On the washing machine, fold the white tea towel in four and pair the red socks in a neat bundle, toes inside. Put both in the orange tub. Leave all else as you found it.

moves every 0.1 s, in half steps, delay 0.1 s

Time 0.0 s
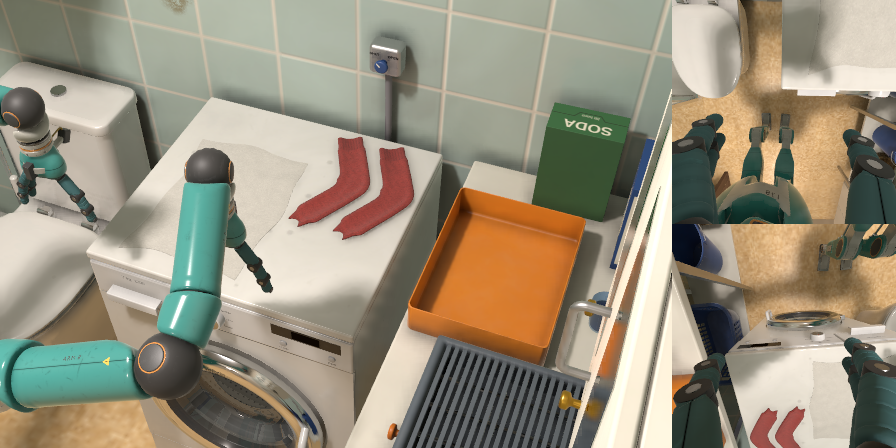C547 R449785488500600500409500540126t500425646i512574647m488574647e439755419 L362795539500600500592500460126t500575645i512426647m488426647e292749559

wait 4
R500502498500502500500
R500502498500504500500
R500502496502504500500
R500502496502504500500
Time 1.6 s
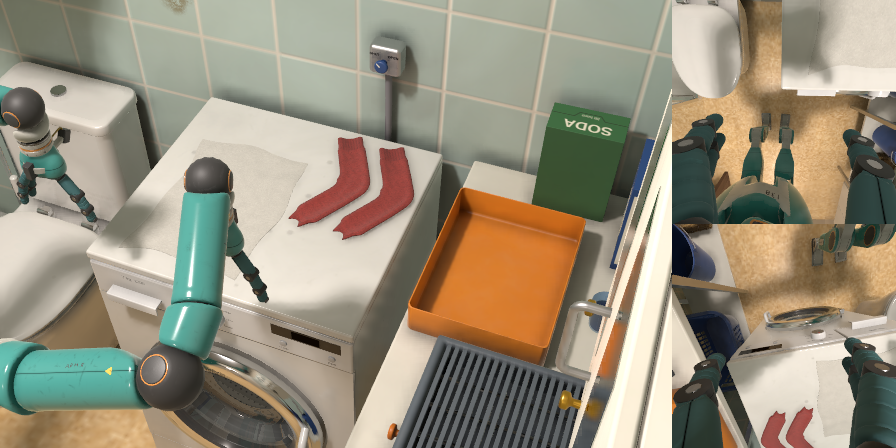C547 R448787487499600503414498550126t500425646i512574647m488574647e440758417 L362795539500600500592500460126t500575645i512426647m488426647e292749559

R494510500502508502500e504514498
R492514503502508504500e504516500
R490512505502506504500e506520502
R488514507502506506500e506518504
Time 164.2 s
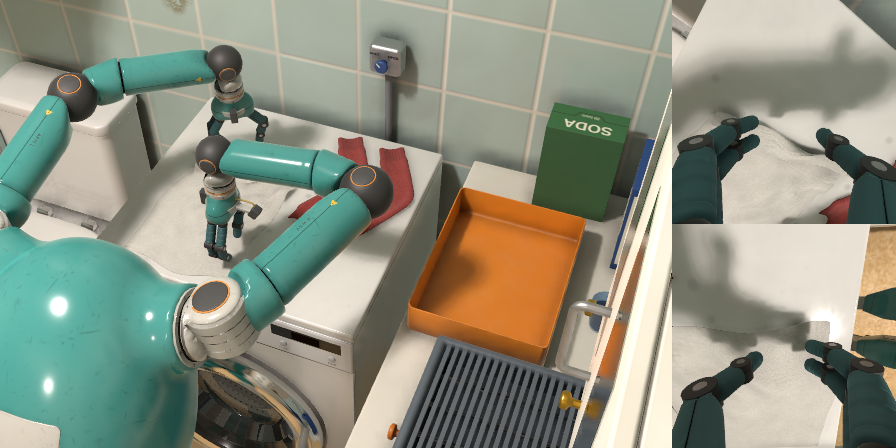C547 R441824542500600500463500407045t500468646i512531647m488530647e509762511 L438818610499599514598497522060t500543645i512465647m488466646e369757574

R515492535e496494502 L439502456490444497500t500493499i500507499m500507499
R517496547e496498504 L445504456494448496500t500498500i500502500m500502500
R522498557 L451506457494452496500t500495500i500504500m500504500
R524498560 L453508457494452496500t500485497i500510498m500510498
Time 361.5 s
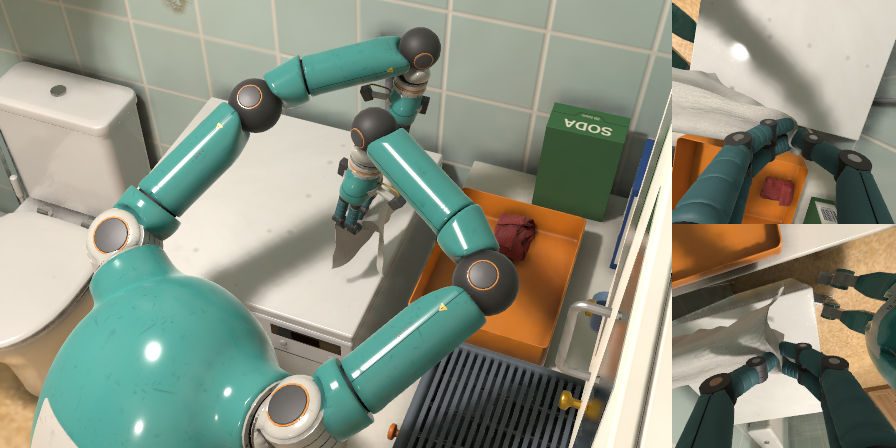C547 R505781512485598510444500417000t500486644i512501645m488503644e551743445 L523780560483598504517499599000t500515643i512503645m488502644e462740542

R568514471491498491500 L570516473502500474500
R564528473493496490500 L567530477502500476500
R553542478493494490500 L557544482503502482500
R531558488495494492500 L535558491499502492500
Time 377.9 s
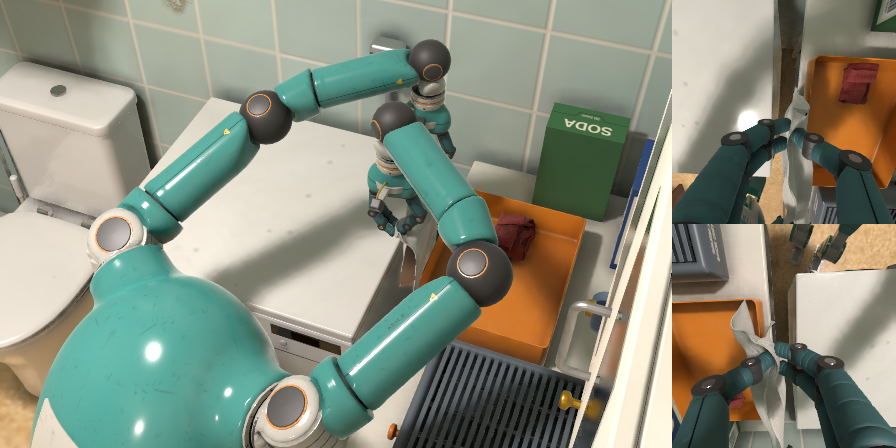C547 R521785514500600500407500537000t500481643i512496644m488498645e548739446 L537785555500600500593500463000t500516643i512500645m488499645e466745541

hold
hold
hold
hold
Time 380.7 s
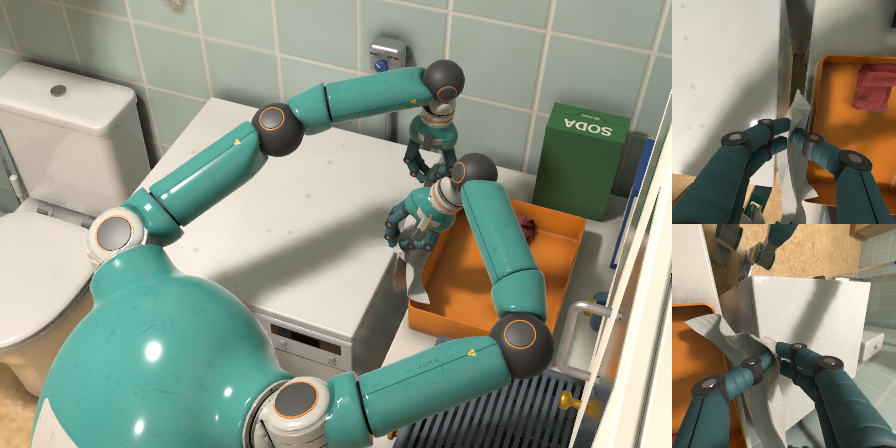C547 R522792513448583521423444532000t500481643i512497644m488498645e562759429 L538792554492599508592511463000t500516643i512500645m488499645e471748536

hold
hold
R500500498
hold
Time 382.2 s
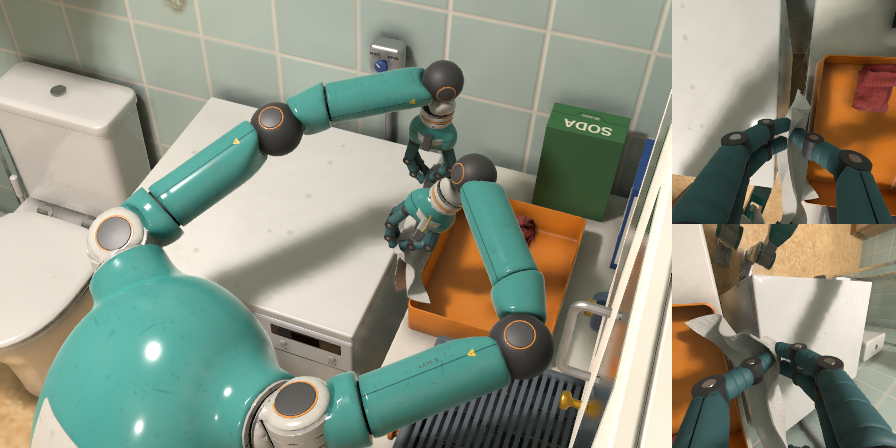C547 R522793513451584520422447532000t500481643i512497644m488498645e562759429 L538793554492599507593510463000t500516643i512500645m488499645e470748538

R486562503488500473500 L495560508496500496500
R484564503486500471500t500526488e486490535 L491562509496500496500
R478562504486500467500e481484545 L485560511496498496500
R463552511485500465500e470480562 L469550518493498492500
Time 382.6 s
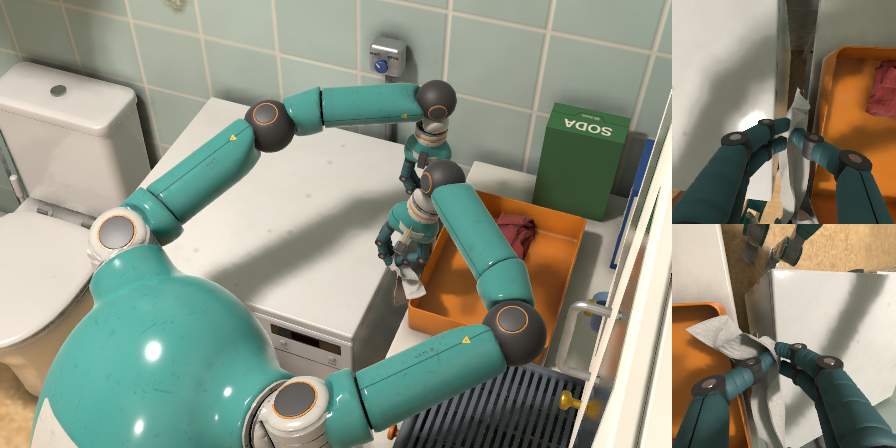C547 R520808514470595512412468535000t500481643i512496644m488498645e559757438 L536808555493600504593508463000t500516643i512500645m488499645e465755548

R447542518485500463500m500479487 L452540523493500486500
R434532525485500463500i500481488 L438530528495500484500
R428528525485500465500e464488557 L432524531495500482500e403498567
R428522525488500469500e420480592 L430518531493498480500e396498562
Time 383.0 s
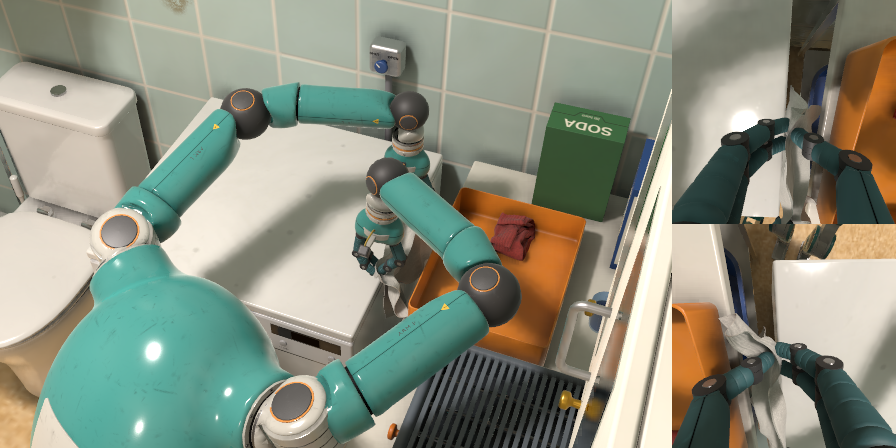C547 R511816518493600503407493537000t500481643i512496644m488498645e551754451 L527816559501600500593499463000t500516643i512500645m488499645e452756559

R424520527486500469500e406476591 L428518533490498479500e386506556
R418520530486500471500e402488585 L420522536490500479500e379514547
R420520530490502475500e403498573 L420516536490500477500e378514537
R426520525490502479500e400502565 L428516531490500477500e387514524
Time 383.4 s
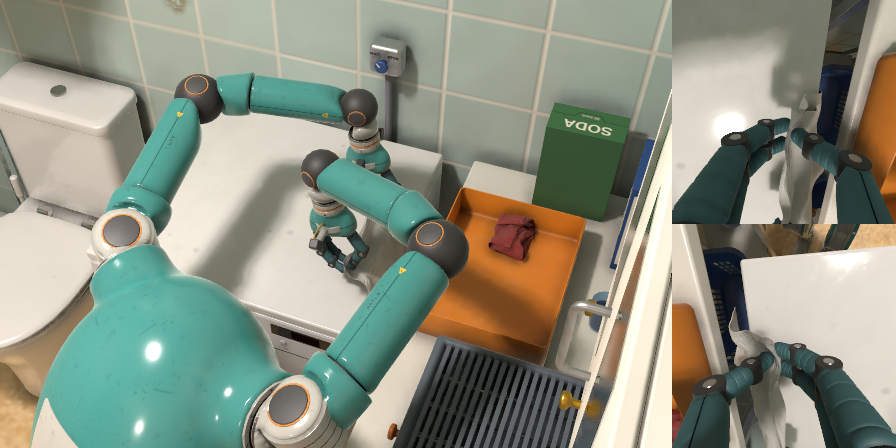C547 R495820524515599494408516536000t500481644i512496644m488498645e533751470 L512820565515599494592484463000t500516643i512500645m488499645e429757571

R433516523493500480500e404508555 L436514529492500478500e395512516
R439516520493500482500 L442514526493498482500e410508506
R447516518495500484500 L450514524495498486500
R451516518495500486500 L453514521495500486500
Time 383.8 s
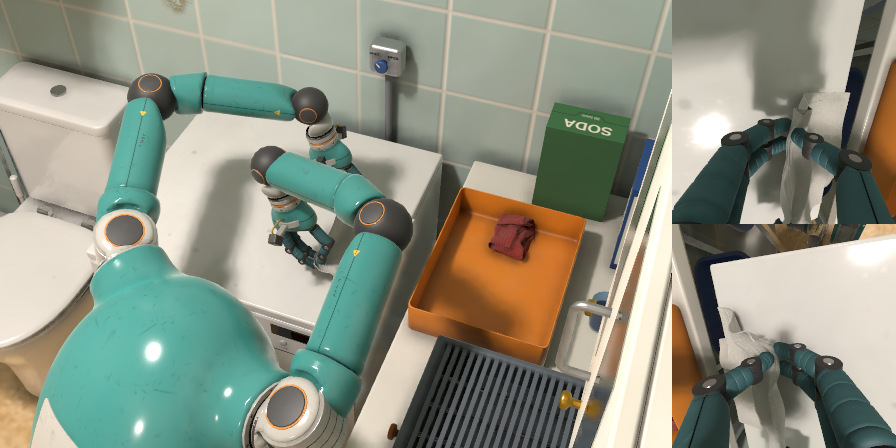C547 R480824530530595488412533535000t500481644i512496644m488498645e509753483 L497824571531594488588467465000t500516643i512500645m488499645e403760574

R453514517495500488500 L455512521495500486500
R455514515495500488500 L457512521495500488500
R461512513497500488500 L463510519495500488500
R474508506 L477506512
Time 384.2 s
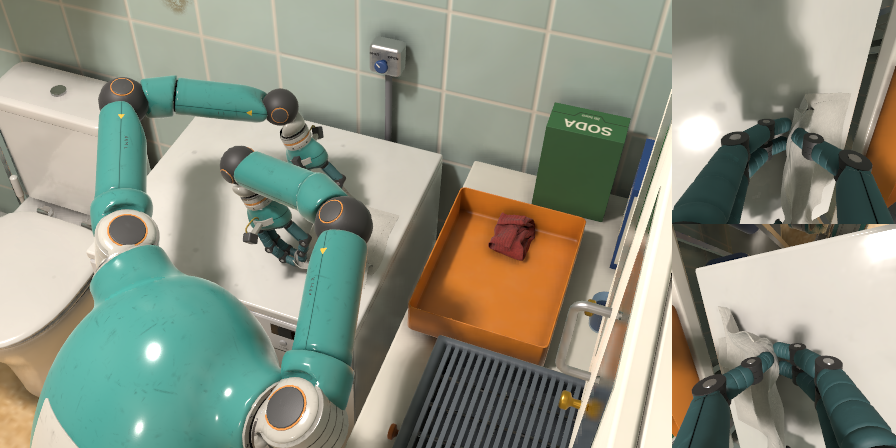C547 R471827533539591484415542533000t500481644i512496644m488498645e495758488 L488827575539591485584458466000t500516643i512500645m488499645e391761573

R490504501
hold
hold
hold
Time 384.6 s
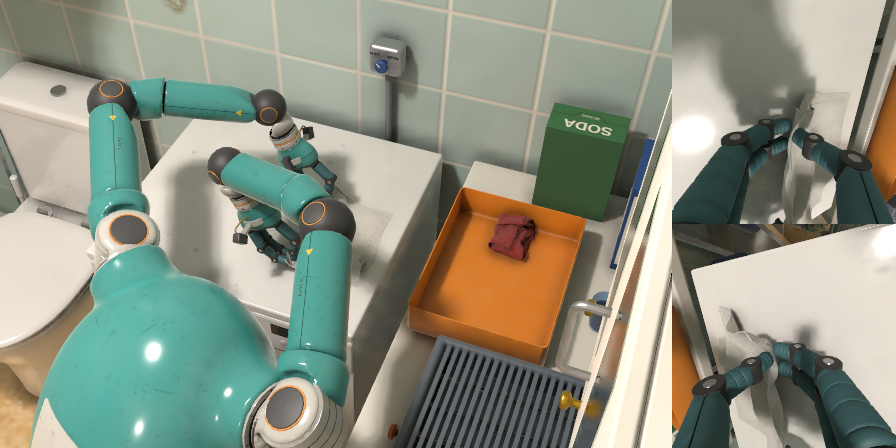C547 R469827534540590485416543533000t500481644i512496644m488498645e493758488 L486828575541590484583456467000t500516643i512500645m488499645e389761573

Ri500483489m500480488 Lt500475487
Rt500519492i500493494m500491493 Lt500482492i500510493m500510494
Rt500504499i500514501m500512500 Lt500498499i500490500m500491500
Rt500493501i500525502m500525501 Lt500510502i500478501m500477502
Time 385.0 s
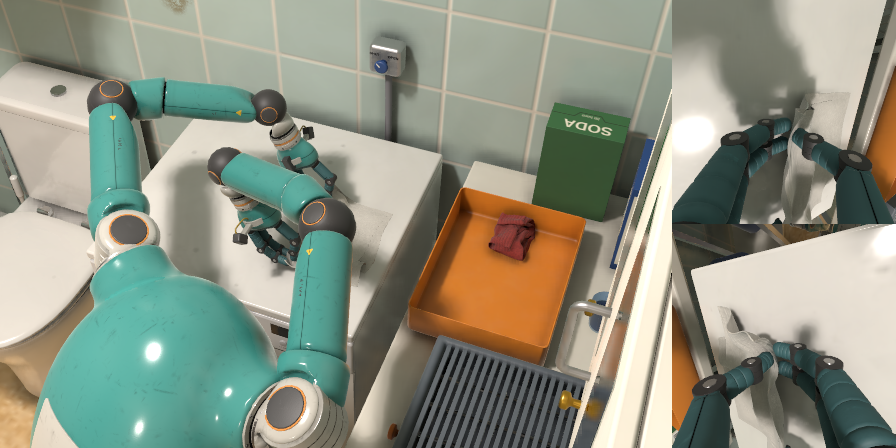C547 R469827534540590485416543533000t500482643i512497644m488499645e493758488 L486828575541590484583456467000t500516643i512499645m488498645e389761573

Rt500490502i500526502m500526501 Lt500513502i500475501m500476501
Ri500520502m500519502 Lt500512502m500482501
Rm500509501 Lt500505501i500491500m500492500
Li500498500m500498500
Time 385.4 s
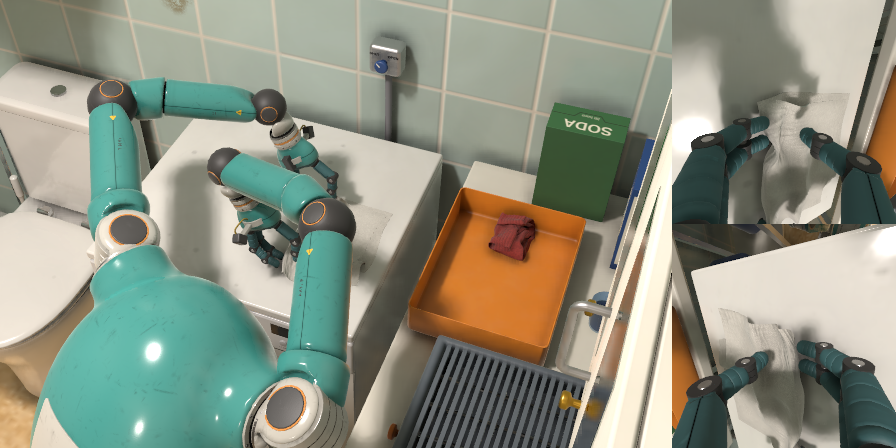C547 R469827534540590484416543533033t500474645i512524646m488525646e493758488 L486827576541590484583456467035t500527645i512475646m488475646e389761573

R500496500i500501500 L500498500
R494482504500500504500 L494482502502500506500
R490464507503502510500 L490464505505500512500
R496452502507502518500e533464486 L496452502507500518500
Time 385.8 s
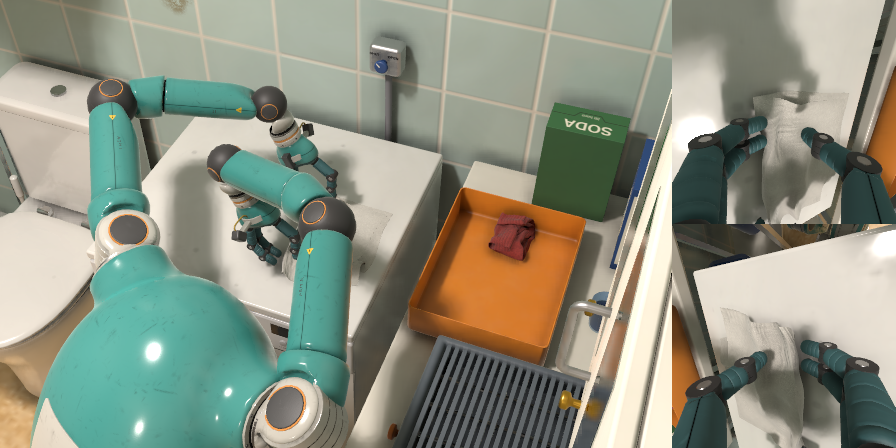C547 R468825534538591485415541533036t500473645i512526647m488526647e493758488 L485825576538591485585459466037t500528646i512474646m488474646e389761573

R510450497510500523500 L510448497508500524500
R537456487510500529500 L535456485510500529500
R561468478512500533500 L557468478514500533500e612474502
R574488473510500527500 L564488471512500527500
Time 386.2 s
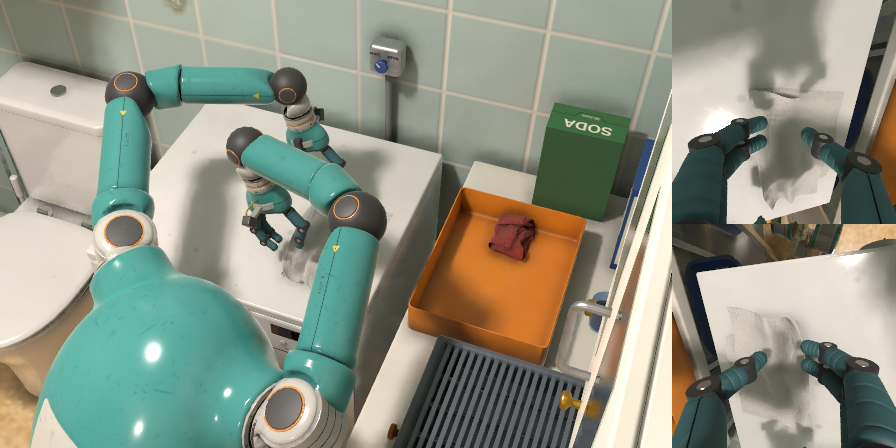C547 R472815533521597491410523536036t500473645i512526647m488526647e506751483 L489815575521597491591477464036t500528646i512474646m488474646e399757573

R578504470507500520500 L564502469509500519500
R574514471505500514500 L556514472505500514500
R574514473503502510500 L558514472505500510500
R574516473503502510500e569510449 L558516470505500510500
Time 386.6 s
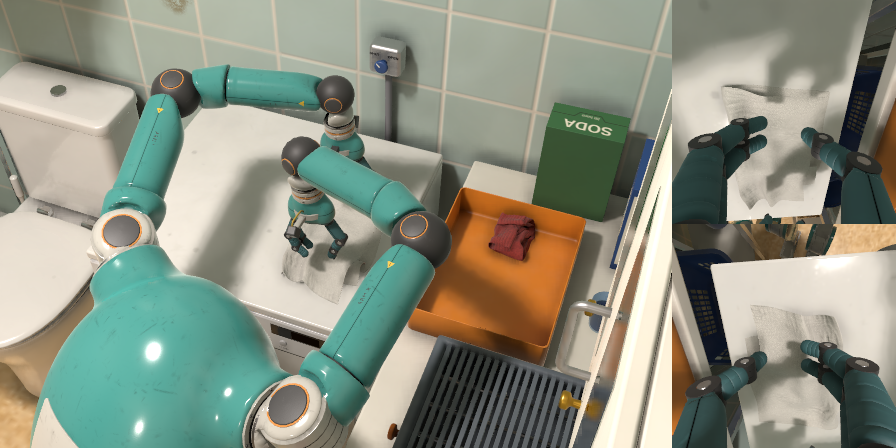C547 R488816527507600498407507537036t500473645i512526647m488526647e530751472 L502816569507600497593492463036t500528646i512474646m488474646e421755572

R572516475503500510500 L556514472503500510500
R557512480503500508500 L543510479502500506500
R539510485 L529510486502500504500
R520502493 L516504493
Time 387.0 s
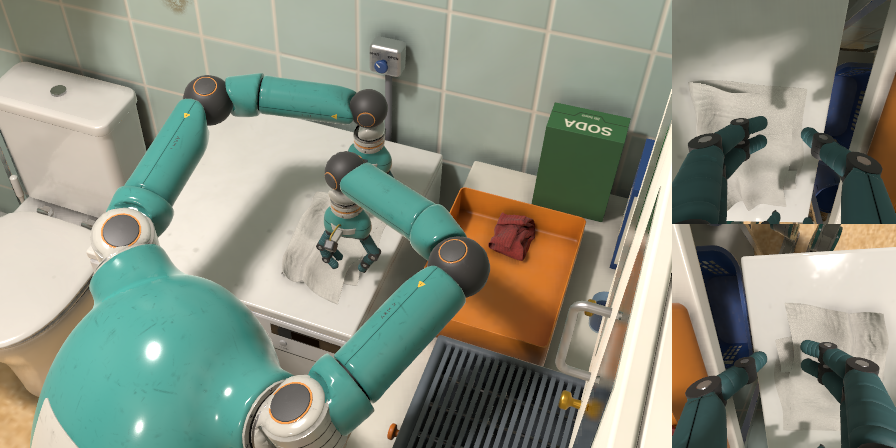C547 R503819522500600500407500538036t500473645i512526647m488526647e544754461 L513819563500600500593500463036t500528646i512474646m488474646e438756567

hold
hold
hold
R491510509507500520500 L496518500
